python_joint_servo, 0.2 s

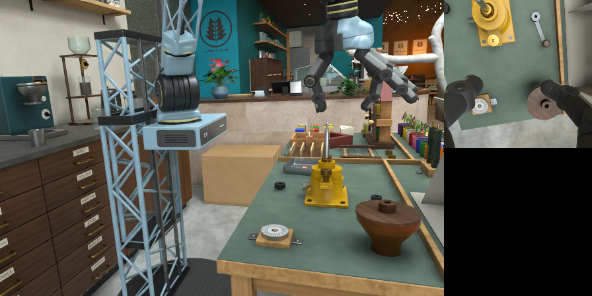R joints 52 23 21 99 4 61 -21, 605 -329 278, 8 18 -98, 97 -24 3, 72, tips 0 -56 176, 30 125 157, 0 39 178, -30 125 157. Torso joints 480. Camera 544 -1109 349, -28 94 -21, 96 27 -6
arm.servo_j([0.909, 0.404, 0.363, 1.722, 0.063, 1.072, -0.366])
arm.gripper.move(0.072)
arm.move_thumb(0.000, -0.056, 0.176)
arm.move_index(0.030, 0.125, 0.157)
arm.move_middle(0.000, 0.039, 0.178)
arm.move_ring(-0.030, 0.125, 0.157)
torso.move(0.480)

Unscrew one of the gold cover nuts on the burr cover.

arm.servo_j([0.901, 0.348, 0.332, 1.881, 0.163, 0.916, -0.180])
arm.gripper.move(0.057)
arm.move_thumb(0.000, -0.047, 0.176)
arm.move_middle(0.000, 0.034, 0.178)
arm.move_ring(-0.030, 0.124, 0.157)
